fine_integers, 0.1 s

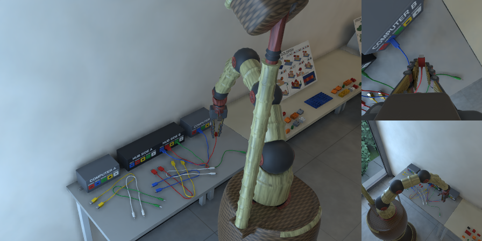R 638 -252 73, 1 -1 -100, -53 -85 0, 19. Base. Camera -592 879 1423, 65 -46 -61, -57 -82 3
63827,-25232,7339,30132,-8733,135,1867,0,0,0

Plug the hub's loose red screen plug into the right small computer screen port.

65083,-23838,7482,30758,-6218,100,912,13,0,1
